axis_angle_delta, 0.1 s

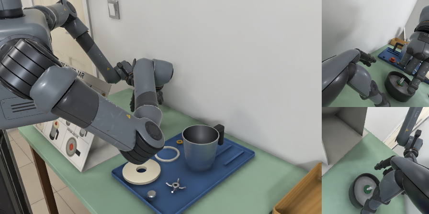R 410 139 76, 0 -1 -100, -31 95 -1, 71, tips 17 -13 122, 29 105 124, 6 43 76, -13 41 66. L 455 246 67, -27 -79 -55, -92 38 -9, 96, tips 17 13 122, 29 -106 123, 6 -107 125, -13 -40 67. Base. Camera 140 -845 618, 29 84 -45, 94 -35 -4

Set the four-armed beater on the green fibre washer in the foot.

right position: -0.1 -0.4 0.1; gripper: 6.2; thumb: 0.0 0.9 0.2; index: -0.1 -0.9 0.1; middle: 0.0 0.0 -0.1; ring: 0.0 0.0 -0.1
left position: 0.0 0.0 0.0; thumb: 0.0 0.0 0.0; index: 0.0 0.0 0.0; middle: 0.0 0.0 0.0; ring: 0.0 0.0 0.0
base: 0.0 0.0 0.0
